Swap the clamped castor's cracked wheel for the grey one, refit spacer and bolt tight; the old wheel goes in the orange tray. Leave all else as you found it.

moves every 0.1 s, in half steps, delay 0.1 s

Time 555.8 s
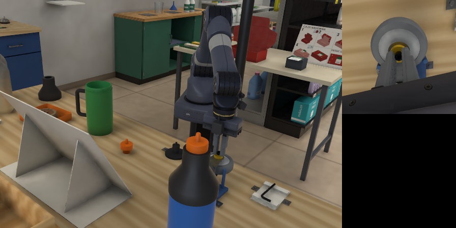C524 R545634483500600500580500439012e545541561

R498498502500612500500
R498498502500612500500
R498498502500610502500
R498498502500610502500
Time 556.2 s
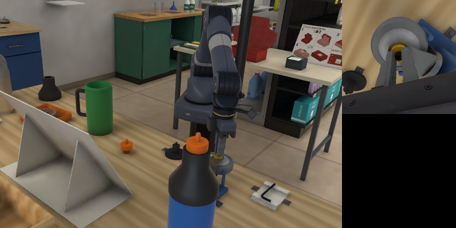C524 R545634483500600500508500400012e545541561

R498498502500610500500
R498498502500610500500
R498498502500610500500
R498498502500612500500
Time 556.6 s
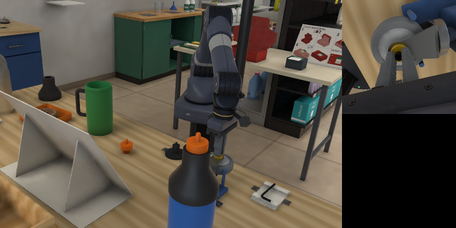C524 R545634483499600500432500427012e545541561

R498498502500610500500
R498498502500610500500
R498498502500612500500
R498496502500610500500
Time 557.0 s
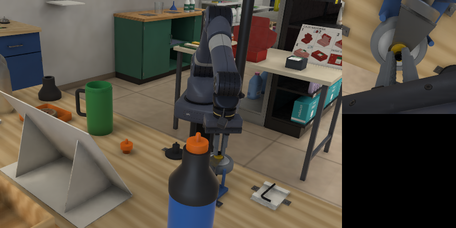C524 R545634483500600501400500502012e545541561

R498496502502610500500
R498496502502610502500
R498496502500610502500
R498496502498610502500
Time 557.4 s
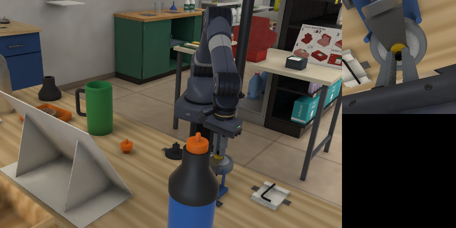C524 R546634483500600502434499575012e545541560

R498496502500610500500
R498496502500612500500
R498496502500610502500
R498496502500610502500
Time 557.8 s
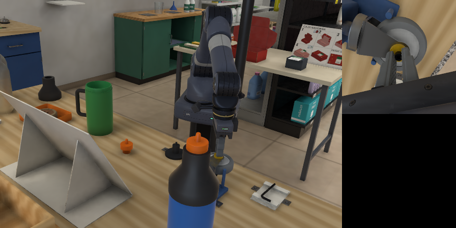C524 R546634483501600501512499599012e545541560

R498496502500610502500
R498496502500610500500
R498496502500610500500
R498496502500602500500
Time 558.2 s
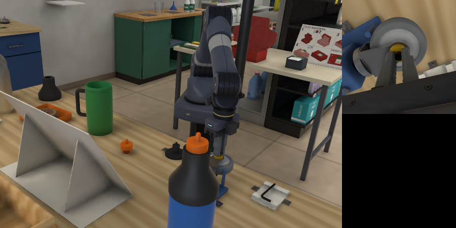C524 R546634483501600500581499559012e545541561

R498496502500566500500
hold
hold
R498496502500500500500
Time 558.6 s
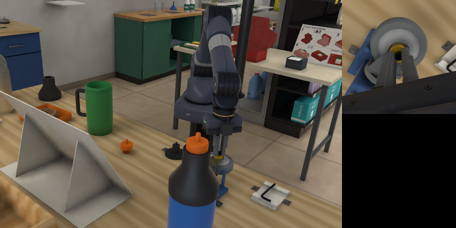C524 R546634483501600500597499523012e545541561

R498496502500492500510
R498496502500454500506
R498496502500414500500
R500498504500394500500
R500500504500390500500
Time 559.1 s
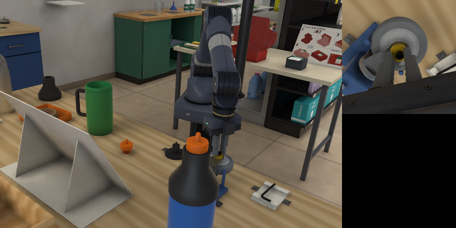C524 R545634483500600500584500554018e545541561

R500500504500390498500
R500498502500392498500
R498498502500392500500
R498498502500390500500
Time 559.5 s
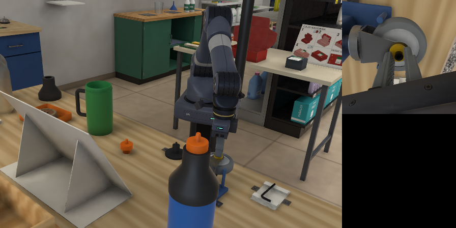C524 R545634483500600501518499598018e545541560

R500498502500390498500
R500498502500390498500
R498498504500392498500
R498498504500390500500
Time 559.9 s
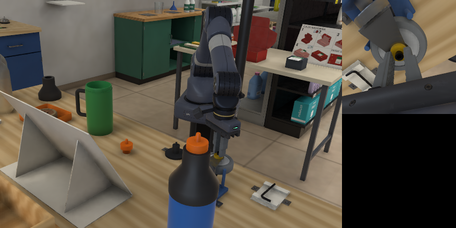C524 R545634483500600501439499580018e545541560

R498498502498390500500
R500498502498392498500
R498498502500390498500
R498498502500390500500
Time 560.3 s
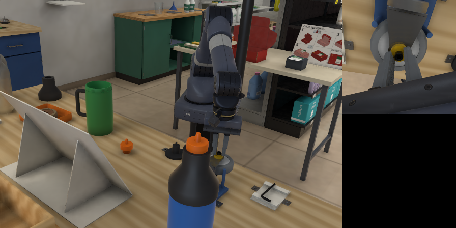C524 R545634483500600501400500510018e545541561

R498498502500390500500
R500498502500390500500
R500498502500390500500
R500498502500398500500
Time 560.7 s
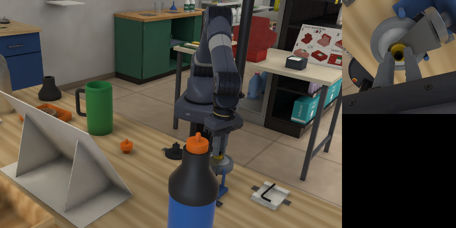C524 R545634483499600501426500433018e545541560

R498498502500438500500
R498498502500478500500
hold
hold
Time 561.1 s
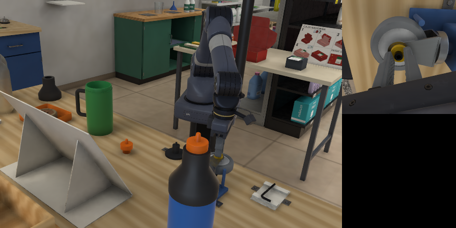C524 R545634483499600501466501406018e545541560

R500498504498502500482
hold
hold
hold
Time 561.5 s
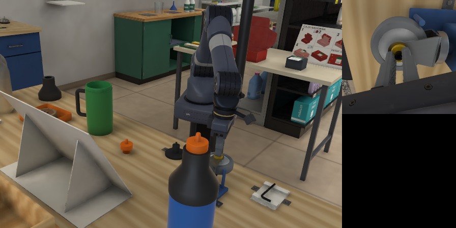C524 R545634483499600500466500406012e545541561

R498498502500506498500
R498498502500544500500
R498498502500584500500
R498498502500602500500
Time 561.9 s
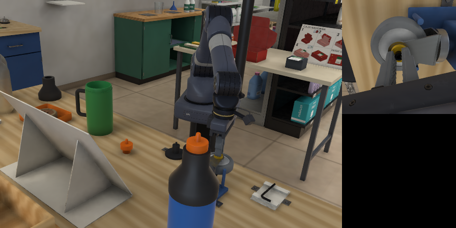C524 R545634483499600500454500411012e545541561

R498498502500604500500
R498498502500606500500
R498498502500606500500
R498496502500606500500
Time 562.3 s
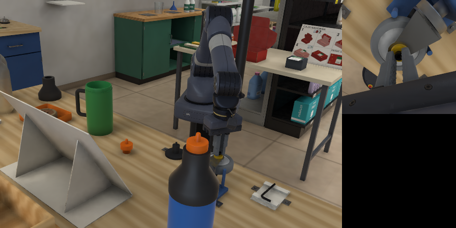C524 R545634483500600501405500469012e545541561

R498496502500604500500
R498496502500604500500
R498496502500604500500
R498496502500604502500
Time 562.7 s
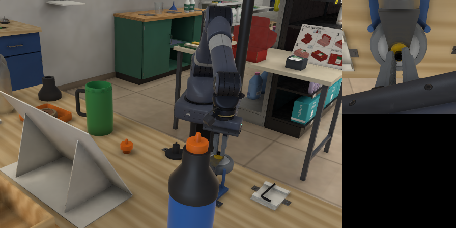C524 R546634483500600501411500546012e545541561

R498496502502604502500
R498496502500606500500
R498496502500604500500
R498496502500604500500
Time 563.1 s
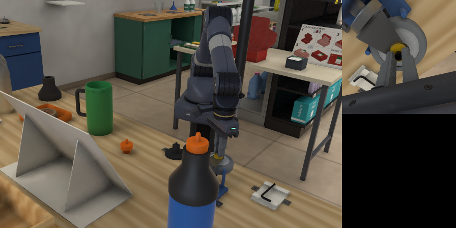C524 R546634483500600501471499596012e545541560

R498496502500604502500
R498496502500606502500
R500496502500598500500
R500496502500560500500
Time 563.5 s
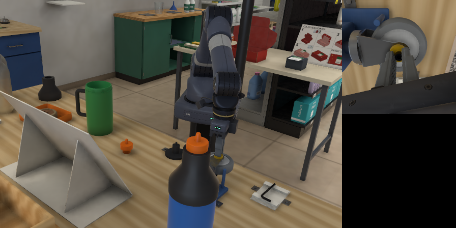C524 R545634483500600501547499588012e545541560

R498496502500522500500
hold
hold
R498496502498500500510
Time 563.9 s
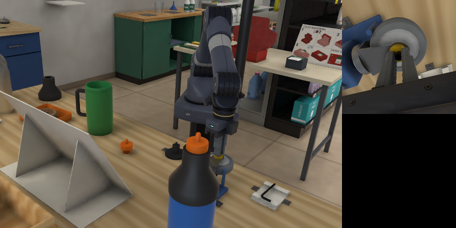C524 R545634483500600501569499572011e545541560

R498496502498500500507
R498498502500500500500
hold
R500496502
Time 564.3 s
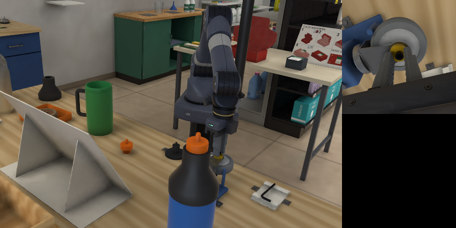C524 R545634483500600500569500572018e545541561

R502480504
R508468502500494500500
R530476493498474500500
R555494485494452502500
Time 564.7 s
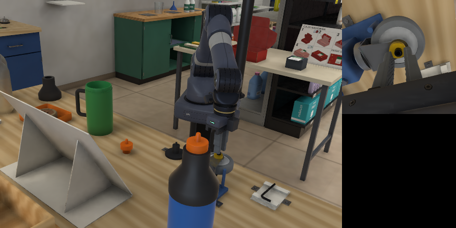C524 R546631483500600500568499573018e545540562

R569508481490428504500
R565510481484412503500
R553508481476406501500
R541506484470408497500
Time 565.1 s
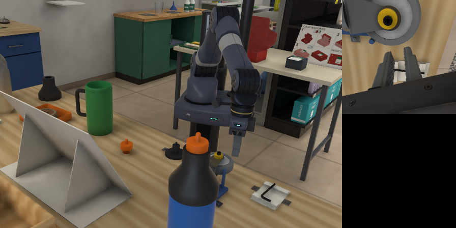C524 R559631479500600493524507597018e551541561

R539508486466408492500
R541512486463412488500
R553534483465424486500
R563558483469438483500
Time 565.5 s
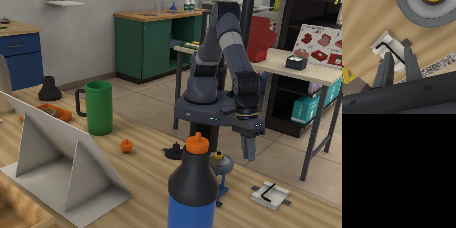C524 R569634475516595473459531586018e551537564

R561570485479458487500
R551562487488476491500
R536544492494488492500
R520524497498494496500
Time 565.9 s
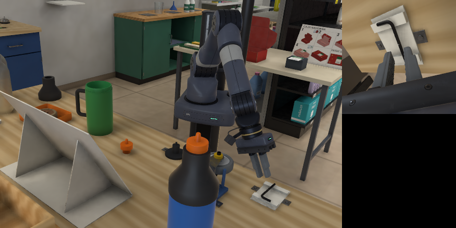C524 R582647471534588467437547562018e553545558

R508508500498496498500
R504504502
hold
hold
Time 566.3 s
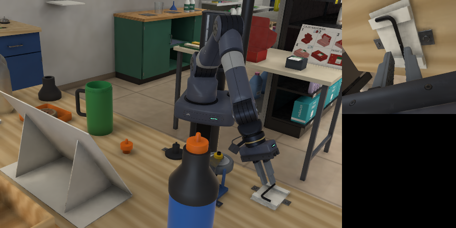C524 R585651470537587467436550558018e554548556

hold
R500512500500500500494
R502526500
R504526498
R504516496
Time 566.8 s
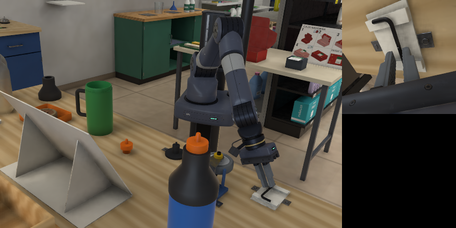C524 R585654470537587467436549559012e555550555

R502506498498502498500
hold
R500502502500500500500
hold
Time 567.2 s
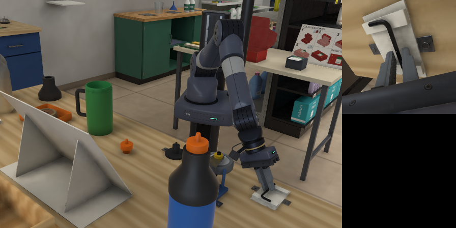C524 R586656469537586466437550559012e555551554

hold
R500502502500500500488
hold
hold
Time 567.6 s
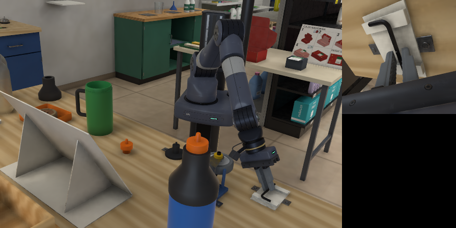C524 R586656469537587466436550559008e555551554

R500500502
R500498502
R498480502
R494458504500496502500
R477442515499490514500
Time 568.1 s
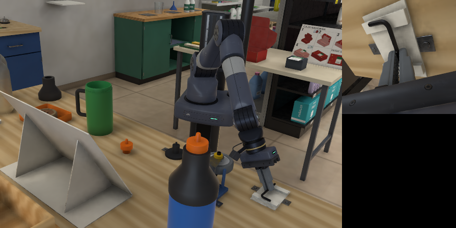C524 R586655469537587466436550559005e555550554

R457436526499482526500
R440426535500474538500
R430422539500470546500
R434432535501466552500
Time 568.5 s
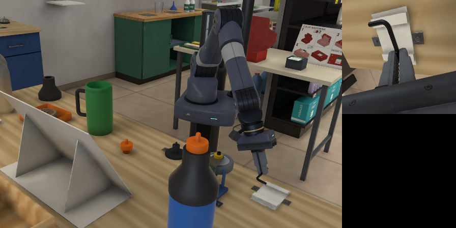C524 R578642474525592470421538549005e554541561

R441450531501462558500
R451470522499462558500
R459480516499462558500
R463486514499462560500
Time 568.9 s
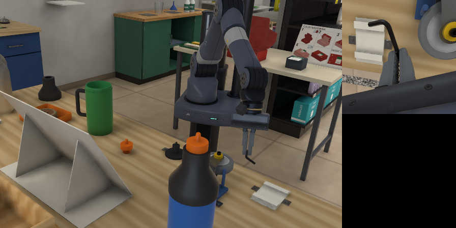C524 R566631480495596472403502525005e555533569

R467488514499462558500
R467486512499460558500
R467484512499460558500
R467484512499462558500
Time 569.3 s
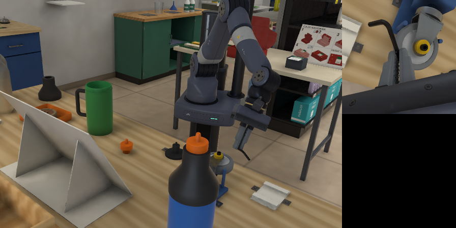C524 R558628482463586466409460496005e560532572

R465484514499462558500
R451478520499462556500
R435472531499464554500
R426474538498472544500
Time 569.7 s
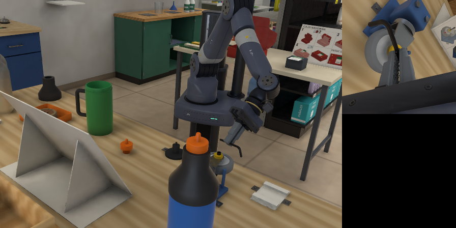C524 R550625485442566451438426473005e563530575

R426480540500480532500
R451496526499490516500
R481510513
R496512504500500502500
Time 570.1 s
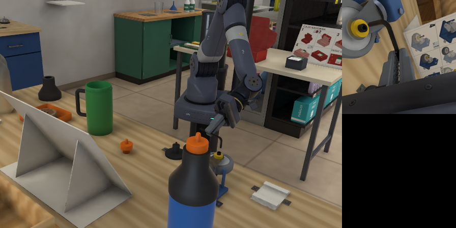C524 R536621493437551441463414466005e559526579

hold
hold
hold
R500502500
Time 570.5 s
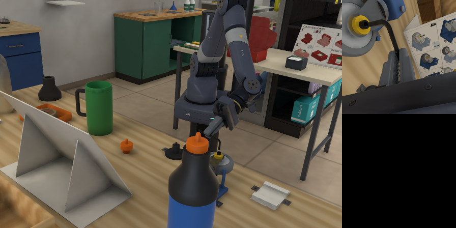C524 R536623493437550441464413466005e559527578

R500504498
R500504498
R498502500
hold
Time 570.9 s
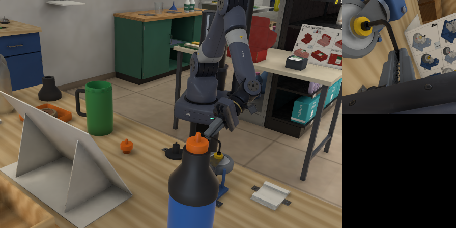C524 R536624492437550441464413466005e559527577

hold
hold
R498502504
hold
R500504502
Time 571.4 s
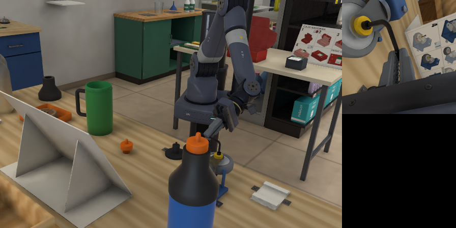C524 R536624493437550441464413466005e559527577

R500504502
hold
R498502502
hold
